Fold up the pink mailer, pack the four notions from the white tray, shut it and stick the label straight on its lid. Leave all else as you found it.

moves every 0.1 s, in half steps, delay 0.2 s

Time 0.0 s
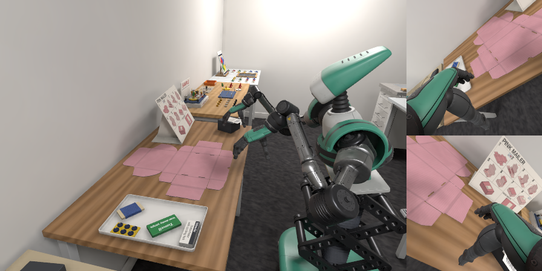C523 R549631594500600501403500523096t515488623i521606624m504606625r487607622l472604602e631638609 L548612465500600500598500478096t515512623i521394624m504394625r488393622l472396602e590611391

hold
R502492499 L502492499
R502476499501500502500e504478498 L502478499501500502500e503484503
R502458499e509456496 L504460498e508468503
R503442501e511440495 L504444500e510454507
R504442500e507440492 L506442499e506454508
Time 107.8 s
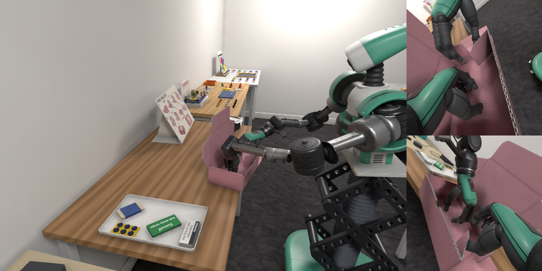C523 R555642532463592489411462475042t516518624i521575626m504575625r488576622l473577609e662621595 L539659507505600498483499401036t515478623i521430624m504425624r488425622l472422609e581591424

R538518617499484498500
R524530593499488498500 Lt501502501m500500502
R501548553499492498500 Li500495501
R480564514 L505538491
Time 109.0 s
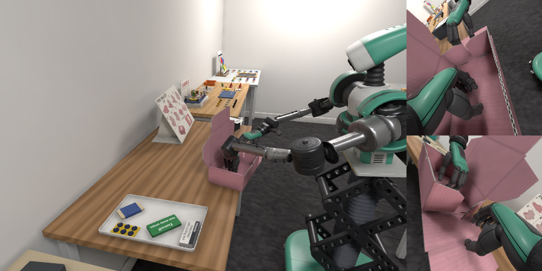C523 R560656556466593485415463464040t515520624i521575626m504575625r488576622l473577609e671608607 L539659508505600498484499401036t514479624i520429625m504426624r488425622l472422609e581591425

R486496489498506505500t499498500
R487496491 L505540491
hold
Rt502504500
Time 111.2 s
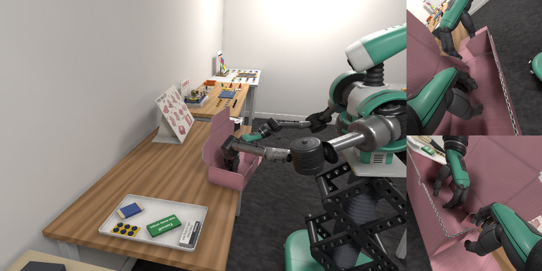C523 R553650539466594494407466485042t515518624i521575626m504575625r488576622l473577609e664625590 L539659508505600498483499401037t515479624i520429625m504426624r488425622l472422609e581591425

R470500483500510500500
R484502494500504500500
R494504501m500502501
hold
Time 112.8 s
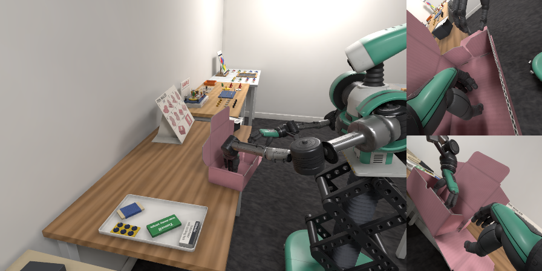C523 R575645547435576491425435487047t515516624i521578626m504578626r488578622l472580609e700624587 L539659508505600498483499401037t515479624i520429625m504426624r488425622l472422609e581591425

R579556513495512540500t500498500i500502500m500501500r500502500l500501500
R586566517494514543500e560490290
R581582521493516541500m500501500l500501500e520490360
R556598529495512531500l500501500e487508453
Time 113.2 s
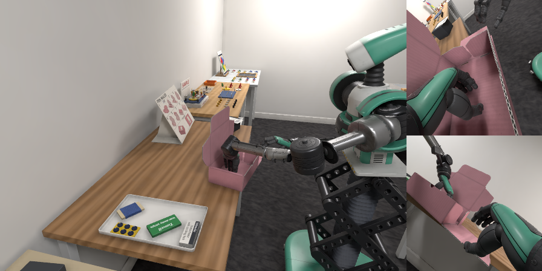C523 R589652550419558494443418494050t515515624i521579626m504579626r488580622l472582609e719627557 L539659508505600498483499401037t515479624i520429625m504426624r488425622l472422609e581591425

R521606534498508519500e464528522
R492602539e451536559
R472574538e453530569
R455528535e464520564
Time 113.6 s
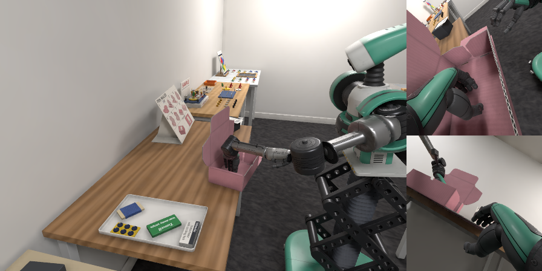C523 R598670556408540499460408500051t514514624i521580626m503580626r488581622l472583609e719628542 L539659508505600498483499401037t515479624i520429625m504426624r488425622l472422609e581591425

R456486528500498496500e485506547
R468458517501496493500e509492533
R483444510502494490500t500499500i500501500m501501500r500501500l500501500
R486440507501490488500
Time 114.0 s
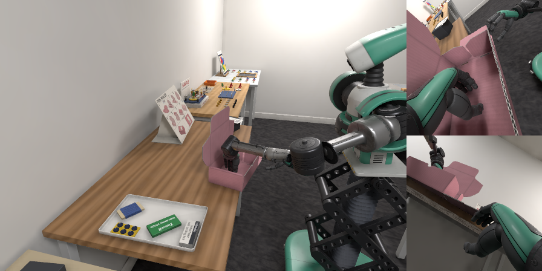C523 R591674562409541498459409499051t515514624i521580626m504580626r488581622l472583609e711632554 L539659508505600498483499401037t515479624i520429625m504426624r488425622l472422609e581591425

R481440507500488487500t501498500i500502500m500503500r500502500l500502500
R478442504499486485500l500501500
R479444497501486484500t500497500i500502500m500504500r500502500l500502500
R481444489502486486500t500498500m500504499
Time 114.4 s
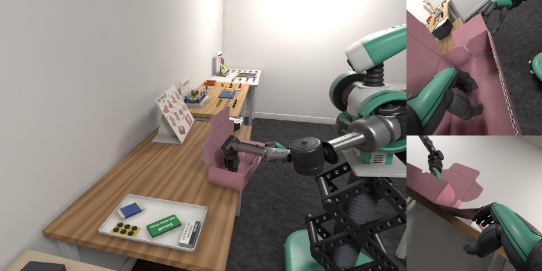C523 R588660563413549491451413495054t515512624i521582626m504582626r488582622l472585609e716627566 L539659508505600498483499401037t515479624i520429625m504426624r488425622l472422609e581591425

R482444482502486486500t500497500i500503500r500502500l500502500
R480446476502486486500i500504500m500501500
R478450473504486485500t500498500i500505500m500501501r500503500l500502500
R476454467505486487500i500505499r500502500
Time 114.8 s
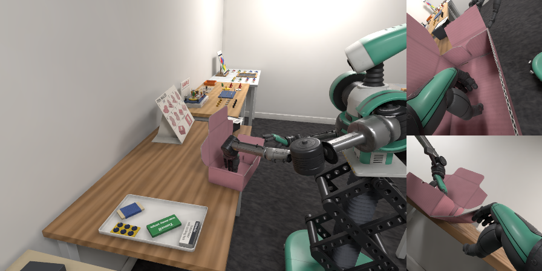C523 R586651559419557484444418489059t515510624i521582626m504585625r488584622l472587609e716623575 L539659508505600498483499401037t515479624i520429625m504426624r488425622l472422609e581591424

R472458465505482487500t500498500m500501500r500502500
R464464466504476485500t500499500i501504499
R459472475504470485500i501502500m500500499
R463482487504472489500
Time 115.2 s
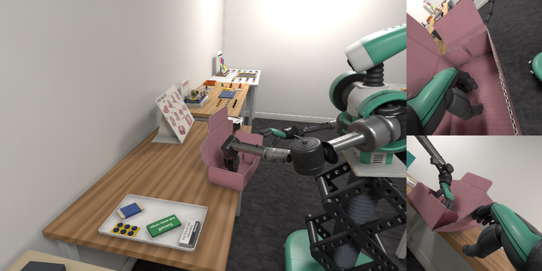C523 R581641551429566476438425479064t515508624i521587625m504586625r488586622l472588609e707615593 L539659508505600498483499401037t515479624i520429625m504426624r488425622l472422609e581591425

R467488496503474492500
R467490496501474493500
R467490496501474493500t500501500i500499500m500499500r500499500l501499500
R468492498501476493500
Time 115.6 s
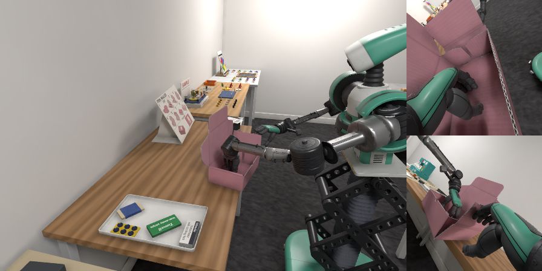C523 R576638548438570465438429466064t515508624i521587625m504586625r488587622l472588609e695606607 L539659508505600498483499401037t515479624i520429625m504426624r488425622l472422609e581591424

R468490498501476493500e435448526
R470490497503476492500e442460517
R471492494503476492500
R471492494501478493500
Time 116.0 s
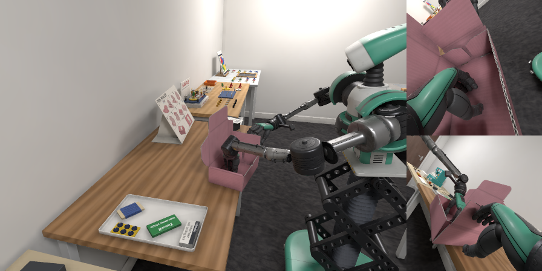C523 R570636547449574455442432454062t515508624i521585625m504585625r488586622l473587609e677591616 L539659508505600498483499401037t515479624i520429625m504426624r488425622l472422609e581591425

R475494494501482493500i499501501
R485498496
hold
Ri500501500
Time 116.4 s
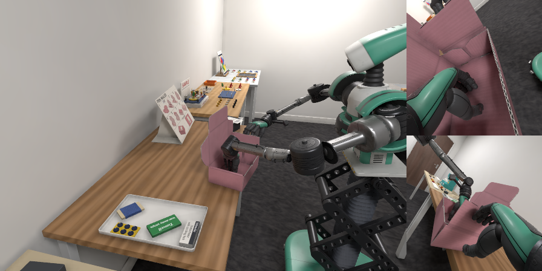C523 R567634546458576450445435447062t515509624i521585626m504585625r488586622l473587609e670589616 L539659508505600498483499401037t515479624i520429625m504426624r488425622l472422609e581591425

hold
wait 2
R493502499
Ri501502499
hold
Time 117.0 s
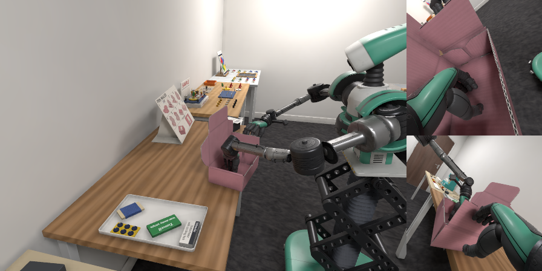C523 R567634546458576450445435447061t515509624i520585626m504585625r488586622l473587609e669588616 L539659508505600498483499401037t515479624i520429625m504426624r488425622l472422609e581591425

hold
hold
R481502478506496495500
R466504456513490490500
R458514445517490485500
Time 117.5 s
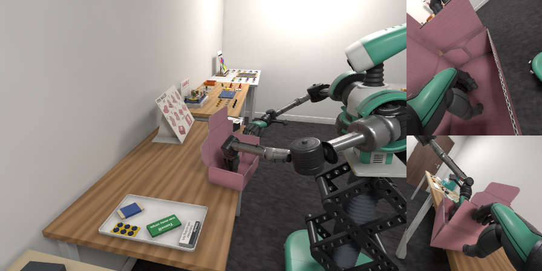C523 R566634545458576451445435447062t515509624i521585625m504585625r488586622l473587609e667588616 L539659508505600498483499401037t515479624i520429625m504426624r488425622l472422609e581591425

R463528449521490483500t500502500i500498501m500498501r500497500l500497500
R469536459523492483500t500504500i500498501m500499501
R473540471525492482500t500511499i500495500m500497500r500495500l500496500
R480548485530492479500t501521497i500489499m500494499
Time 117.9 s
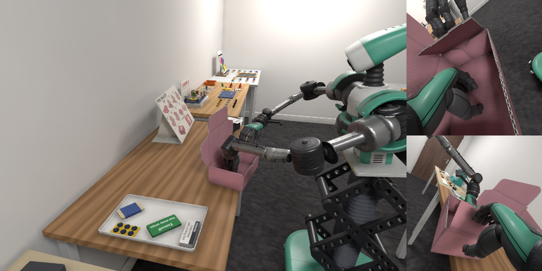C523 R560638535469585457444448436059t515509624i521582625m504584625r488584622l473585609e651581614 L539659508505600498483499401037t515479624i520429625m504426624r488425622l472422609e581591425

R483552497534492477500t501524496i499487498m500493499r500495500l500495500e426438466
R489542505527492483500t502522495i499486498m500491499r500492500l500493500e450458473
R493530508515494490500t501511498i500492499m500494499e472482482
R494526507508494494500t500509499i500492499m500493499r500493500l500494500e484496490
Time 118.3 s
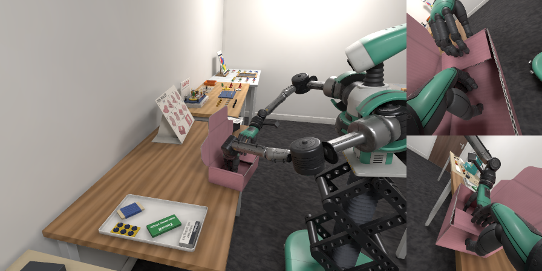C523 R558646532482594471443466425039t516523623i521575625m504580625r488580622l473582609e639572609 L539659508505600498483499401037t515479624i520429625m504426624r488425622l472422609e581591425

R492526506506496495500t499509499i500490499m500493500r500497499l500495500e487500491
R494522505506496495500t499510498i499490498m500494500r500497499l500494500e490504494
R495520504505494496500t500512497i499491498m500495500r500497499l500495500e493508494
R495518504503492496500t500513496i499491498m500495499r500498500l500495500
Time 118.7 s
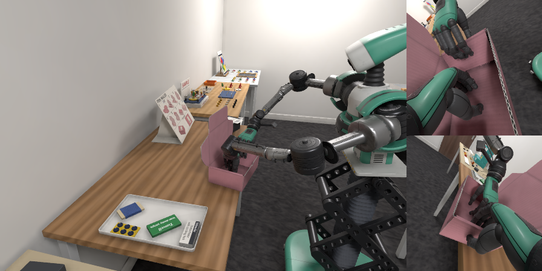C523 R558650534488597480445477420022t516531622i521567624m504570624r488572621l473573609e634569606 L539659508505600498484499401037t514479624i520429625m504426624r488425622l472422609e581591425

R494518505501492497500t500512497i500492499l500496500
R492522502506488495500t499508498i500493499r500499500
R489526501510484493500t498504500i500495500m500498500l500499500
R489534501508486494500t497500501i500497500m500499501
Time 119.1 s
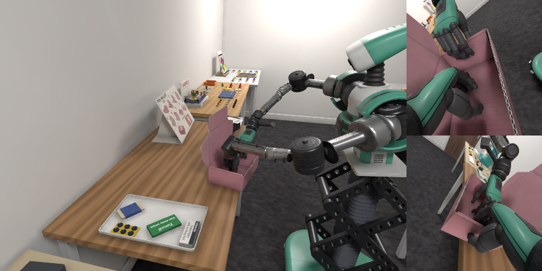C523 R558651535491598481448479417017t517535621i521565624m504568624r488570621l473568609e634570606 L539659508505600498484499401037t514479624i520429625m504426624r488425622l472422609e581591425

R494536501t497501500i500494499l500499500
R499528503503498496500t499507498i500491498m500498500
R500520504504500498500t500511496i499490497m500497499r500499500
R501518506504500498500t502521492i499485495m500494497r500498500l500498500
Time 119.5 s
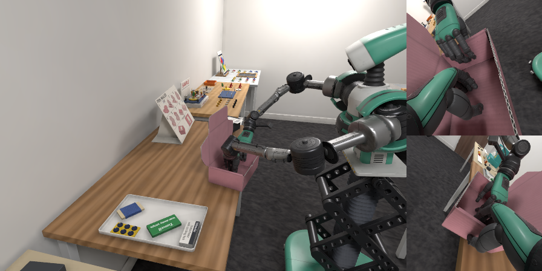C523 R557654534494599485455484412022t515531623i521567625m504568625r488569621l473566609e630571603 L539659508505600498484499401037t514479624i520429625m504426624r488425622l472422609e581591425

R501518506505500497500t502523491i499482495m500493498
R501516506505498496500t503523491i499482495m500492498r500497500
R501516506505498496500
R502518508505500496500i499482494r500497499
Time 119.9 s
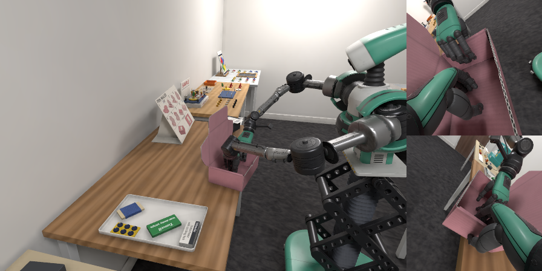C523 R558654535494599488455487412019t515533622i521567625m504568624r488568621l473565609e629569602 L539659508505600498484499401037t514479624i520429625m504426624r488425622l472422609e581591425

R502518508505500497500r500497499
R502518510505500497500
R502518510505500496500
R502518513506500495500
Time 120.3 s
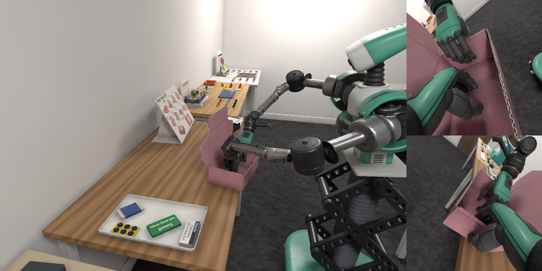C523 R558654535495599490456489411019t515534622i521567625m504568625r487568621l473565609e629568602 L539659508505600498484499401037t514479624i520428625m504426624r488425622l472422609e581591425

hold
R504516514497500499500
R504516514490500502500t502521491i500481494m501491497
R507514514486500504500
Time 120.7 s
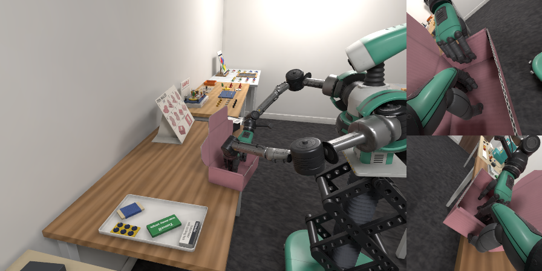C523 R558654535495600493456492411019t515534622i521568625m504568625r487568621l473565609e629568602 L539659508505600499483499401037t515478624i520428625m504425624r488425622l472422609e581591425

R507512514486500504500
R507512514486500504500
R507510514485500505500t502519492i499480494m500490496r501496499
R507508514485500505500
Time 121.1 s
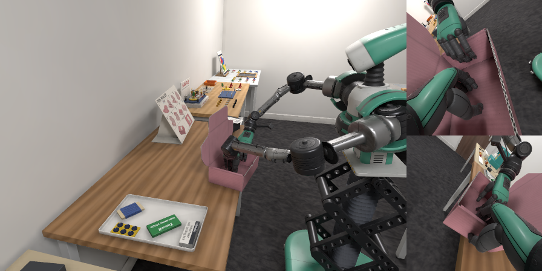C523 R558654535491598485457483411018t515536622i521568625m504569625r487568621l473566610e632572604 L539659508505600499483499401037t515478624i520428625m504425624r488425622l472422609e581591425

R507506514485500505500
R509504514483500506500t502517493i499479493r500495499l500496499
R506502513483502506500
R505502511t502517494i499478493m500488496r500495499l501495499 L505538491
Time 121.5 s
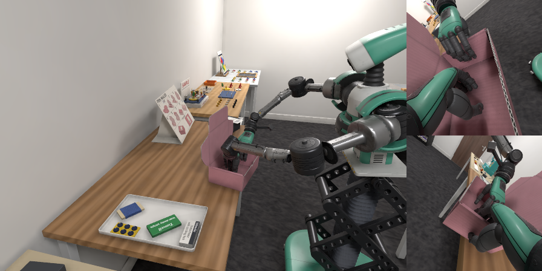C523 R558654536487596474459471414016t515538621i521568625m504568625r488568621l472567610e638580607 L539659508505600499483499401037t515478624i521428625m504426624r488425622l472422609e581591425

Rl501495499
Rt503516494r500496499
Rt503518493i500481494m501491497l501495499
Rr500497499
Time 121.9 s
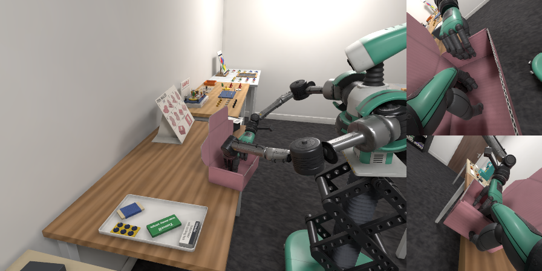C523 R559654537485594469459466416008t514540621i520562624m504563624r488564621l472565609e640582608 L539659508505600499483499401037t515479624i521428625m504426624r488425622l472422609e581591425

R501500506503500496500m501492497r500498500
R499500503515500490500t503519492i500482493m500491497
R496498502526502485500
R496498502531502485500i500482493r500498500
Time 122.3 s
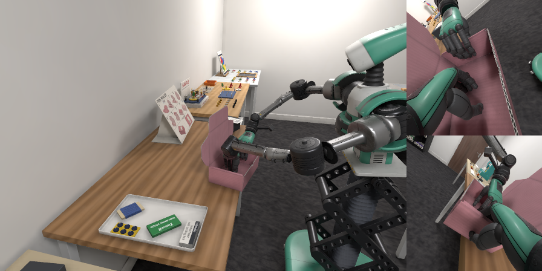C523 R559654537486595471459468415005t514541622i520560625m504561624r487562620l472564609e638579607 L539659508505600499483499401037t515479624i521428625m504426624r488425622l472422609e581591425

R497498504523502489500t503519492m501491497
R498500505504502498500i499482493r500498500l500498500
R502502508486502504500m501491496r500498500
R502504510477500509500t503520491r500498499
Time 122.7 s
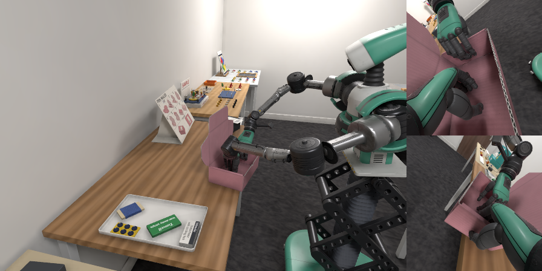C523 R559654536494599489457487411004t515541622i521560625m504560624r487561621l473562608e632570604 L539659508505600499483500401037t515478624i521428625m504425624r488425622l472422609e581591425

R502504510477500511500r501497499l500498500
R502504508477500511500
Rl501496499
R500502504505502496500
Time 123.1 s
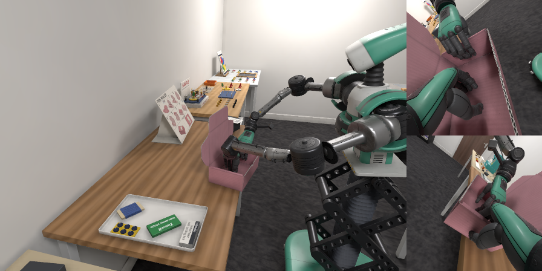C523 R559654537488596476458473414004t515541622i520559625m504560624r488561621l472563609e638579607 L539659508505600499483499401037t515478624i521428625m504425624r488425622l472422609e581591425

R498500501521502488500
R496500502530502484500
R497500504523502487500
R498502505504502498500
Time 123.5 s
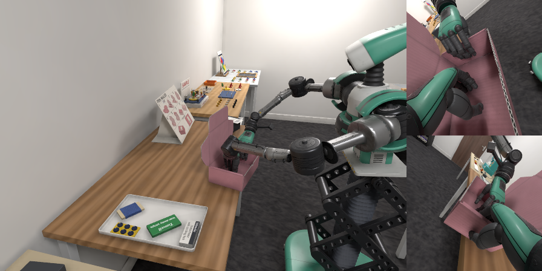C523 R559654537491598481457479412004t515541622i520559625m504560624r488561621l473562609e633573605 L539659508505600499483499401037t515478624i521428625m504426624r488425622l472422609e581591425

R502502508486502507500
R502504510478500510500t504521491i500481493m500490496r500498499
R502504510476500509500
R504504509476500509500
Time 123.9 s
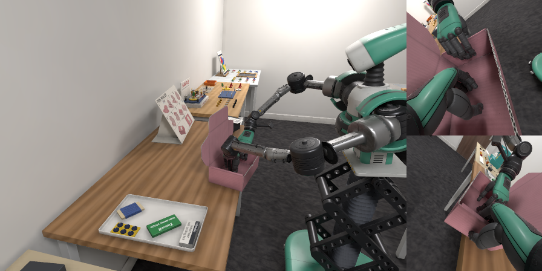C523 R559654537491598483457481412004t515541622i520559625m505560624r488560621l473561609e635575606 L539659508505600499483499401037t515478624i521428625m504425624r488425622l472422609e581591425

R503506507478502510500
hold
hold
R501504506
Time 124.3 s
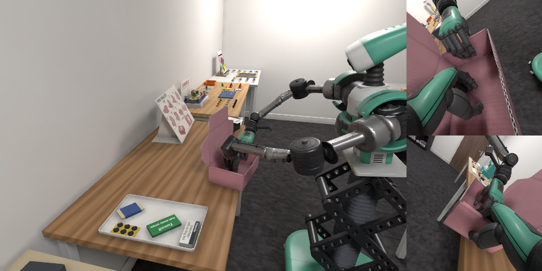C523 R559654537486595471459467415004t515540623i521559625m504559624r488560621l472563609e639581608 L539659508505600499483499401037t515478624i521428625m504425624r488425622l472422609e581591425

hold
hold
R499510507496502491500
R496516506496500478500
R496522506498500468500
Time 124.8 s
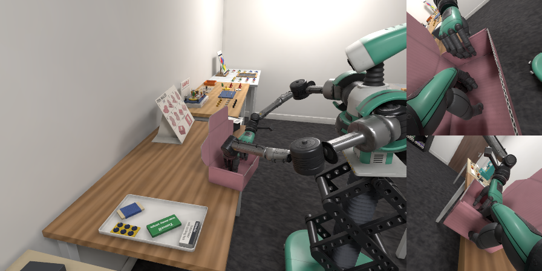C523 R559654537485594470459467415004t515540623i521559625m504559624r488560621l472563609e639581607 L539659508505600499483499401037t515478624i521428625m504425624r488425622l472422609e581591425

R494528505499502465500
R496532506499502474500
R498536505t504526487i499482492m500492497l499499500 L505540491
R501538506
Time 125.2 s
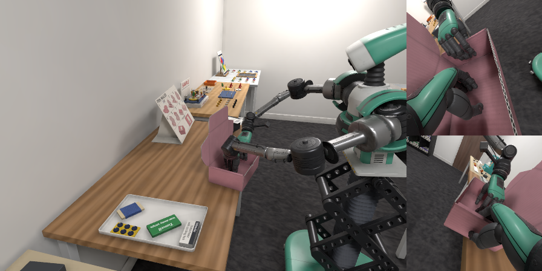C523 R558655537504595470454476415003t515540623i521558625m504559624r488560620l474562609e632580603 L539658508505600499483499401037t514478624i520428625m504425624r488425622l472422609e581591425

R503538505
hold
L503542492
hold
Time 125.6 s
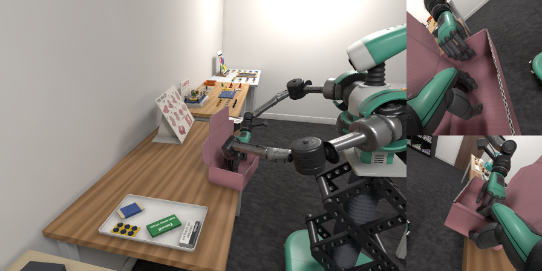C523 R558655537505595470454476414003t515542622i520559625m504560624r488561620l473563609e632580603 L539658508505600499484499401037t514478624i520428625m503425624r488425622l472422609e581591425

hold
R500534504t503523489i500482493m501492497r500499500
R500532504t502516493i500487495m501494498l500499500
R500530504t501506498i499496499m500498500
R502526504t499500500i499500500m499500500r500500499l500501500
R502524504t500499500i499501500m499501500r500501500
R500520504
R500514504r500501500l499500500
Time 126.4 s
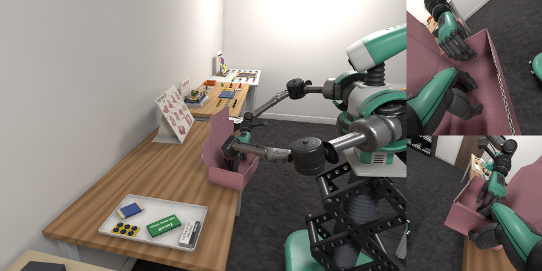C523 R558656537506596471454477414007t515540622i521561626m503561625r488562620l473565609e632580603 L539659508505600499484499401037t514478624i520428625m504425624r488425622l472422609e581591425

R500510504t500498500i500502500m500502500r500503500l499502500
R500508504t500491501i500507500m501507500r500507500l500505500 L504540489
R500506504i500504499m501504499r500502501l500502500
R500504504t500488501i500507499m501507500r500506501l499507500
R499502503t500492501i500504500m500504500l499506500
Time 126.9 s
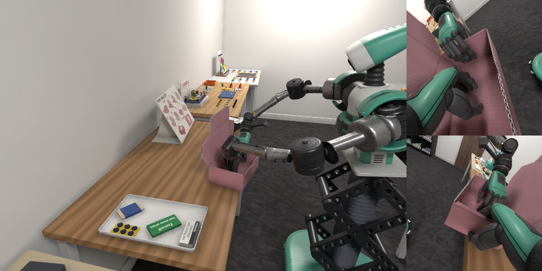C523 R559656537506596471454477414012t515537622i521564626m503564625r488565621l473568609e632580603 L539659508505600499483499401037t514478624i520428625m504425624r488425622l472422609e581591425

R501498502504502505500m500503501r500503500
R500492500512504512500t500497501l500502500
R500488500517504516500
R499490498517502516500l500497500
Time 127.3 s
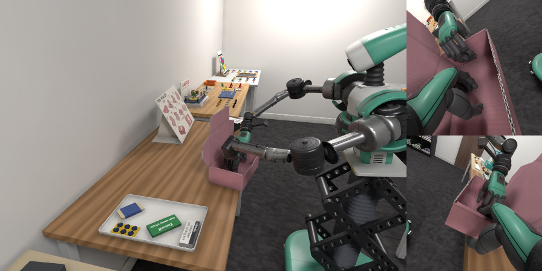C523 R559655538504596473454478414030t515525624i521570625m504570625r488570622l472576609e633577605 L539659508505600499483499401037t515478624i521428625m504426624r488425622l472422609e581591424

R499496498512502512500
Rl500497500
hold
Rl500499500
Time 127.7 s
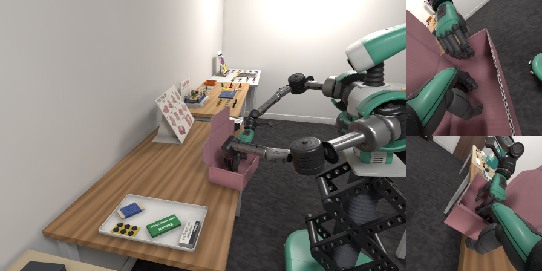C523 R559653538494598483454482413032t515524624i521570626m504570625r488570621l472574609e634572606 L539659508505600499483499401037t515478624i521428625m504426624r488425622l472422609e581591425

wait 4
R496504502
hold
hold
hold
